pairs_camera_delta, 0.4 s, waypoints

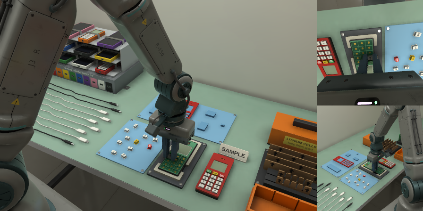R 32 133 786, -1 82 57, -88 -28 38, 12. Base. Camera 588, 0 -82 -57

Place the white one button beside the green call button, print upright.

position x=+0 y=-2 z=-1 rotation rx=+0.0 ry=-0.4 rz=-0.3 grip=+5 | base forward=+0 left=+0 turn_left=+0.0
